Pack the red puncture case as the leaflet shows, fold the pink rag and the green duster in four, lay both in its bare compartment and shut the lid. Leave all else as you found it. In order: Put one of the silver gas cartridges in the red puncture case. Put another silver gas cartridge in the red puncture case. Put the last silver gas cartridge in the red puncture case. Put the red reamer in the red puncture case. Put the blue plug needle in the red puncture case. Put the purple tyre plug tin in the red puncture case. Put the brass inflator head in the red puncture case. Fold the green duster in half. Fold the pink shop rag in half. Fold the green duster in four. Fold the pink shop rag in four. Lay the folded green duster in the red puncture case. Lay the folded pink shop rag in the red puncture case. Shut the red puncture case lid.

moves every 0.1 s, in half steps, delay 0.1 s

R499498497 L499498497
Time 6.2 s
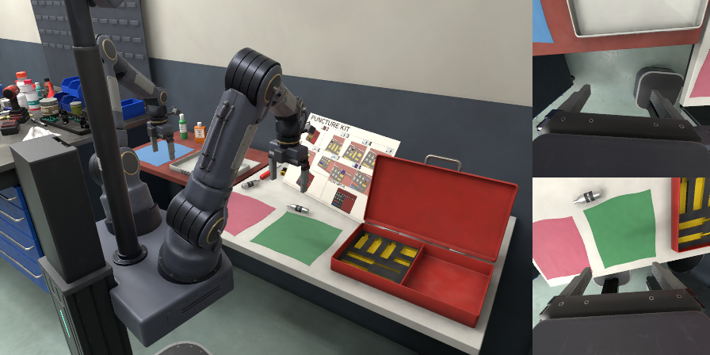C526 R511636510500600500571500430110e490541444 L394651608500600500571500430110e372544550

R499494497 L499492497
R499480497e500482500 L499478497e500482500
R499464497e502464501 L501464498e502464501
R500452500e500456500 L500454500e502456501
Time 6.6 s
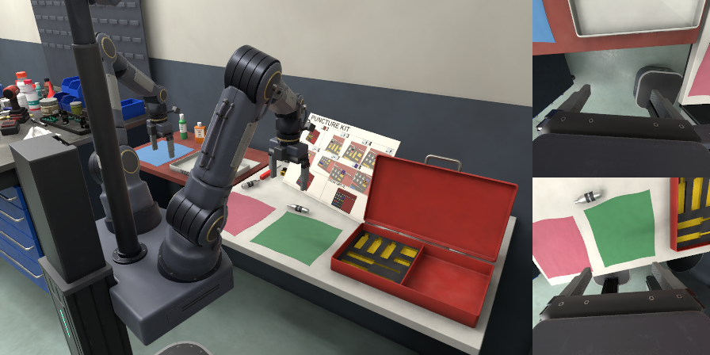C526 R511633510500600500571500430110e490540443 L394648608500600500571500430110e371543549

R499454497e500458500 L499454497e500458500
R499462497e501460503 L499460497e501460503
R499476497e502468504 L499474497e501470505
hold
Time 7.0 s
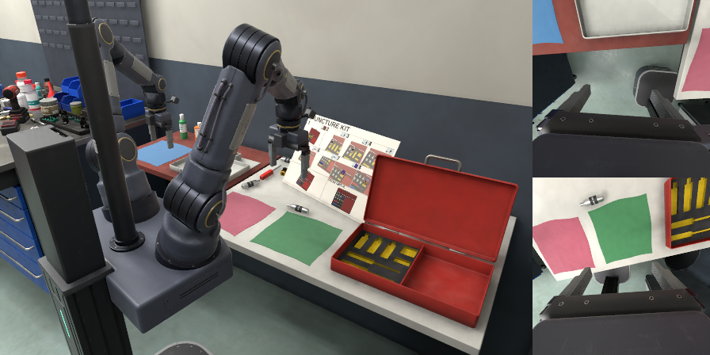C526 R511624510500600500571500430110e490530443 L394639608500600500571500430110e371533549

hold
hold
hold
hold
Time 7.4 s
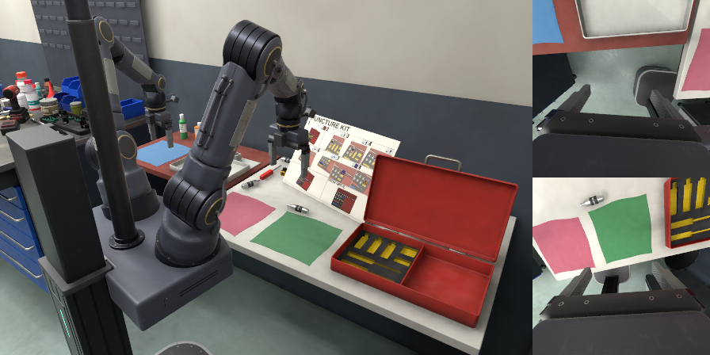C526 R511624510500600500571500430110e490529444 L394638608500600500571500430110e372532550

R505512512500484500500
R509528528500464500486
R511544541500450500500
R513552549500440500470
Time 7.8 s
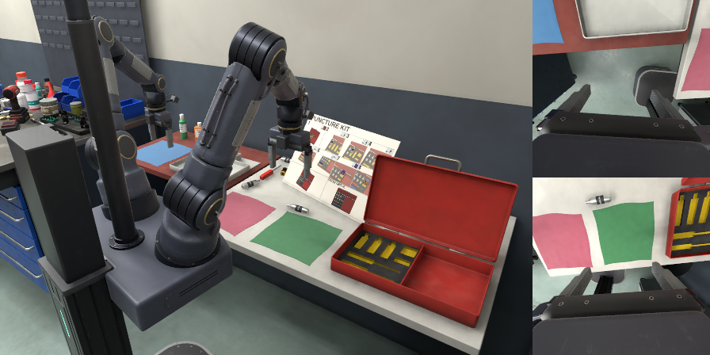C526 R513628514500600499582500443110e492530448 L394638608500600500571500430110e372532550

R517554551503434499500
R517556551503432499470
R515554550500436500500
R516558553500434500486
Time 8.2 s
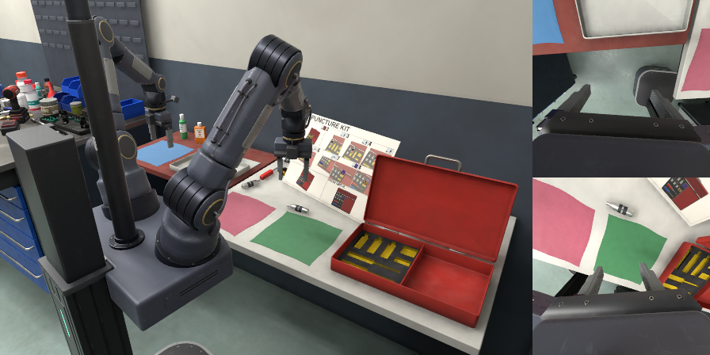C526 R516640526500600500599500490064e501538460 L394638608500600500571500430110e372532550

R516556553503434499500
R515556550503436499493
R514558552501434498500
R517560551501436498497
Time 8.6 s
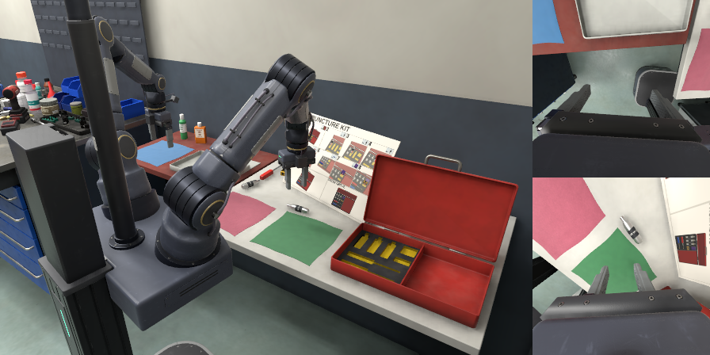C526 R520655540500600500589500545045e511553475 L394638608500600500571500430110e371532550

R517564551502436501500
R513568549502438501500
R511564536501452498500
R506552522501470498500
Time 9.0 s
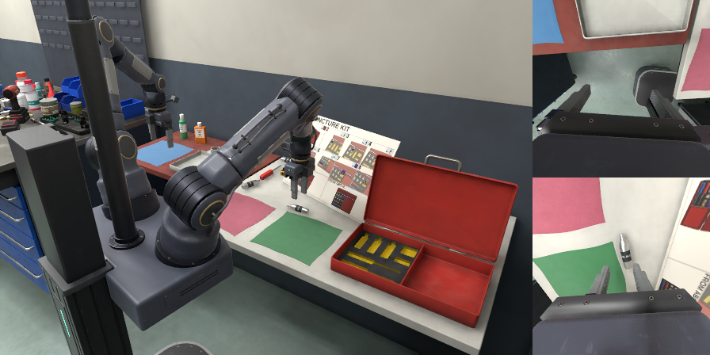C526 R523668550499600500564501577042e516565483 L394638608500600500571500430110e371532550

R502528508
R500508500
hold
hold
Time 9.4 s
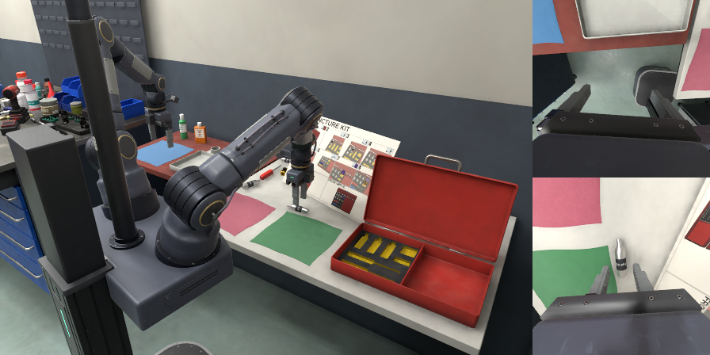C526 R524674552500600500557500582042e517571487 L394638608500600500571500430110e371532550

hold
hold
R499496497
R500496496
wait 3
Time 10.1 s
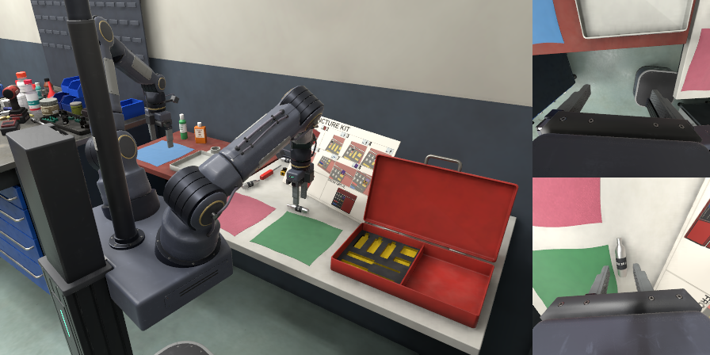C526 R524674551500600500557500582042e517571487 L394638608500600500571500430110e371532550

R499516497500498500500
R499532497
R499538497
R499532497
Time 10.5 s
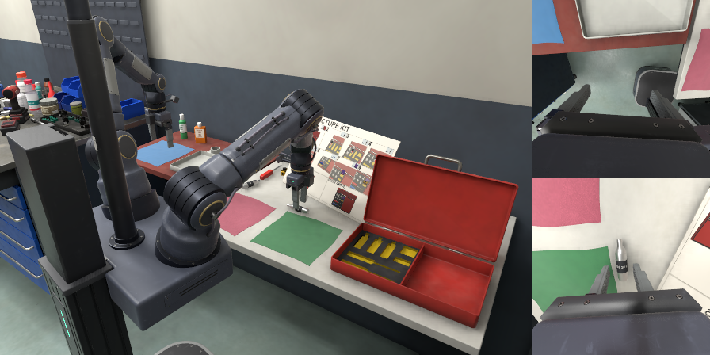C526 R524678551500600500557500583042e517573488 L394638608500600500571500430110e371532550

R499518497
hold
hold
R501498498500500500460
R501500498500500500460
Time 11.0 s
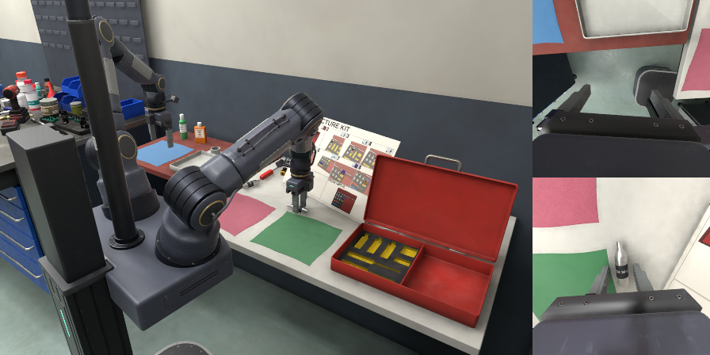C526 R524682551500600500557500582042e518575489 L394638608500600500571500430110e371532550

R499500497502500501460
hold
R499498497500500500500
R499500497500500500468
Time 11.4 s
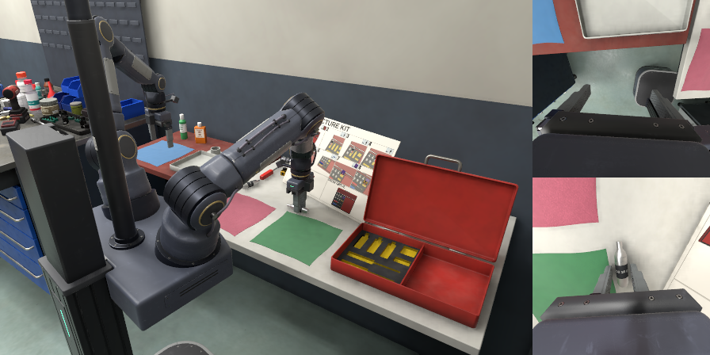C526 R524682551500600500557500582021e518576489 L394638608500600500571500430110e371532550

hold
hold
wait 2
R500480496
R506464490500506500500
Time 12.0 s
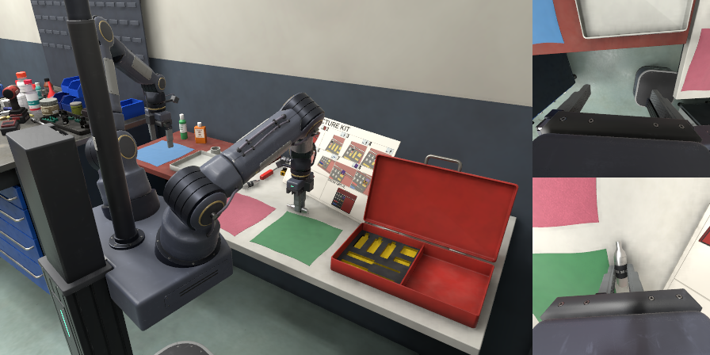C526 R524682551499600500557500582020e518576489 L394638608500600500571500430110e371532550

R521462468497524501500
R538472441496544502500
R552478426498556503500e522474446 L499498497
R558480418498562503500
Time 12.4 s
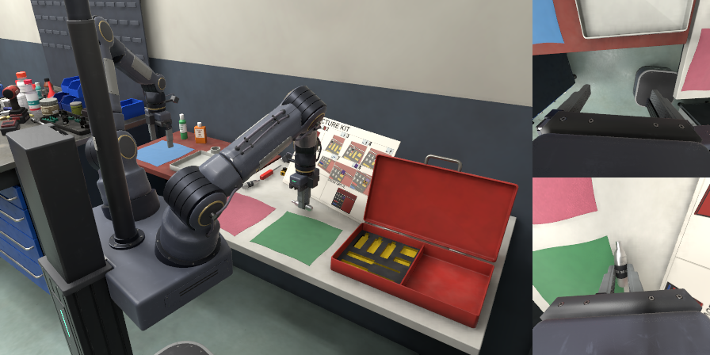C526 R530675543498600499574502567020e520568480 L394638608500600500571500430110e371531550

R559482416498564503500
R558484418498564503500
R559484416498566503500
R559484416498566503500
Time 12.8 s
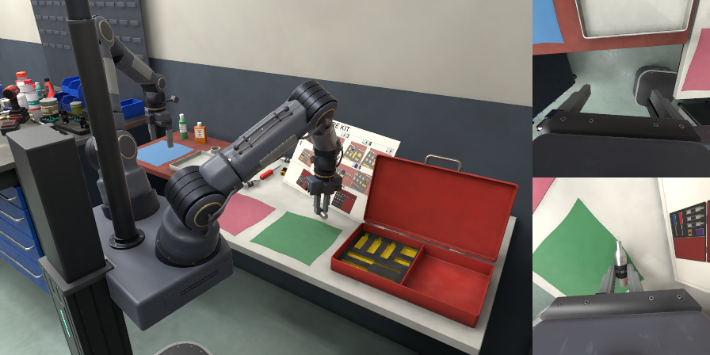C526 R541672527496600499595504530020e522563470 L394638608500600500571500430110e372531550

R560484419500564504500
R561486422501562503500
R563488426501562503500
R565490434500564504500
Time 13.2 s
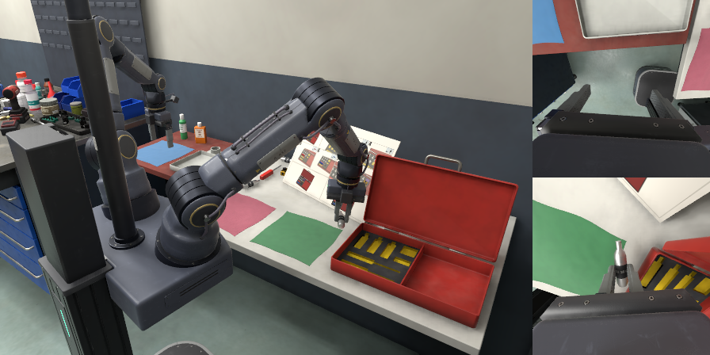C526 R554669509493600502598507481020e524560459 L394638608500600500571500430110e372531550

R557496448502552504500
R543500465502538501500
R523500481500522500500
hold
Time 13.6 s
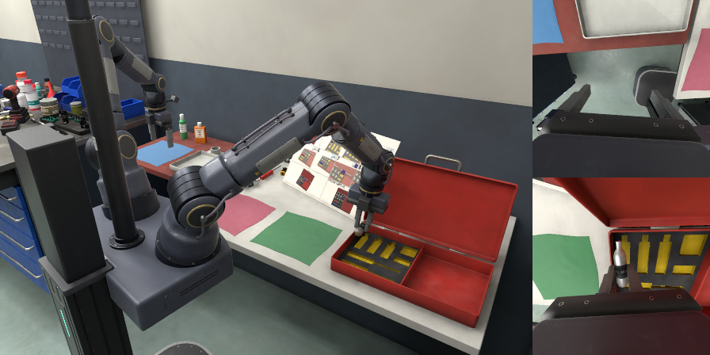C526 R568668497492599506581510443020e526561452 L394638608500600500571500430110e372531550

hold
R498498499
R499502497
R498514499
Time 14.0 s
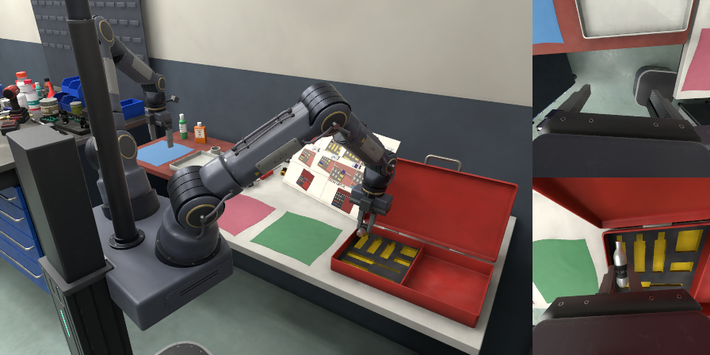C526 R568668497492599506581510442020e526561453 L394638608500600500571500430110e372531550

R496528502
R496536502
R496538500
R496530500
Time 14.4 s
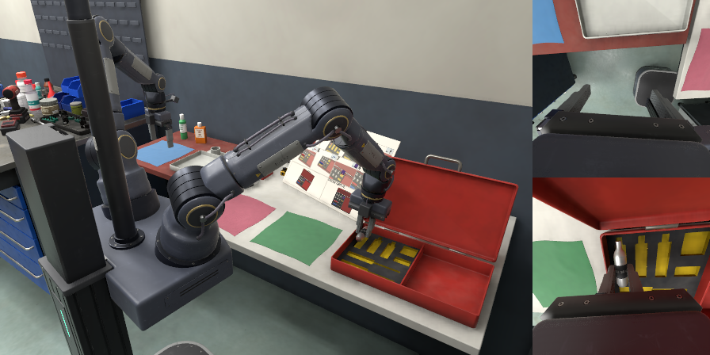C526 R567674498492599506581510442020e528564454 L394638608500600500571500430110e372531550

R496520500
R497508501
R498502499
hold
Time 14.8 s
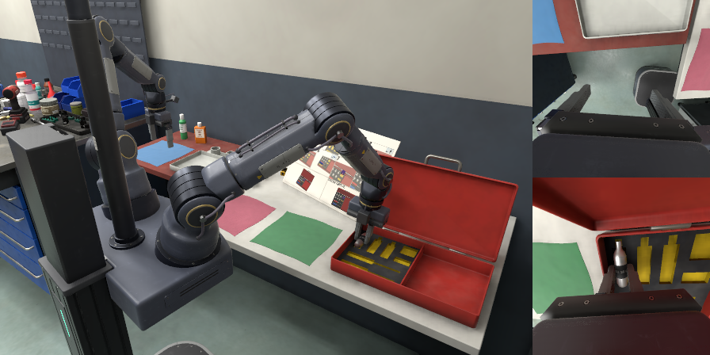C526 R567679498492600506581510442020e529567455 L394638608500600500571500430110e372531550

hold
R498498499502500501510
R498498499502500501506
hold
hold
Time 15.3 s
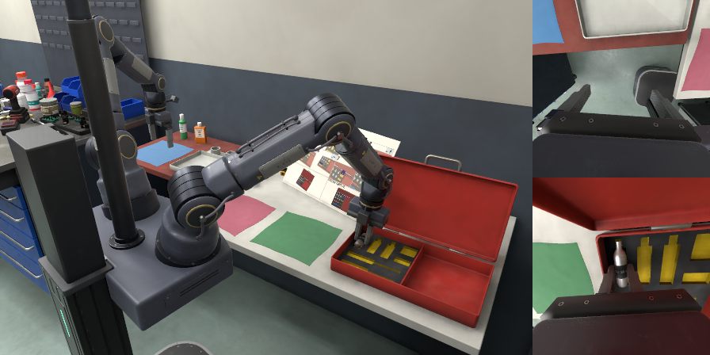C526 R567679498491599507581511442020e529567455 L394638608500600500571500430110e372531550

hold
hold
R498496499 L503500499
R498480499 L523508497
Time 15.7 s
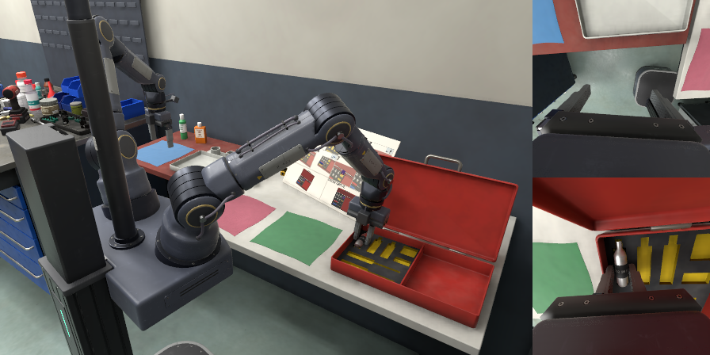C526 R567679498491599507581511442026e529567455 L394638608500600500571500430110e372531550

R498464499 L547516494500502500489
R498456496 L569526491500504500500
R492454491498500499500 L587532492500506500475
R475454479 L593534491500506500500
